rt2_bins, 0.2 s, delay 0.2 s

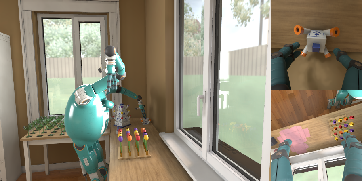R 288 -418 556, 0 0 -100, 0 100 0, 126, tips 0 -75 146, 12 74 147, -12 74 147. L 434 666 110, 25 5 -97, -23 97 -1, 85, tips 0 52 145, 12 -51 147, -12 -51 147. Base. Camera 553 -1523 656, -10 99 -10, 100 10 -2

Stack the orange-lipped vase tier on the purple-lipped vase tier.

0 128 128 128 128 128 128 0 128 128 128 128 128 128 128 128 128 132 129 113 128 128 128 100 128 124 128 128 131 128 128 132 128 128 128 128
